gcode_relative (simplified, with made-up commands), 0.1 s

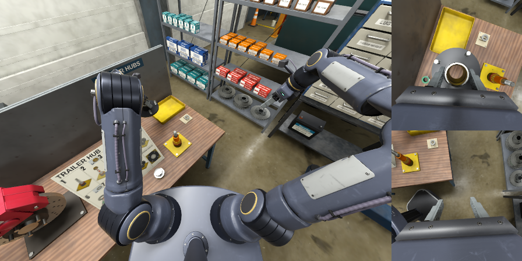R 504 -336 360, 26 25 -93, 69 -72 0, 66. L 612 294 239, 33 -19 -93, -49 -87 0, 58. Base. Head 0 55. Camera 48 0 779, 57 0 -82, 0 -100 0

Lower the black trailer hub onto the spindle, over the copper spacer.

T1 G91 G1 X0.2 Y0.4 Z0.0
T2 G91 G1 X0.2 Y0.3 Z-0.2 A0.0 B0.0 C0.0 S47.6
M100 (base) -5.4 4.6 -2.9
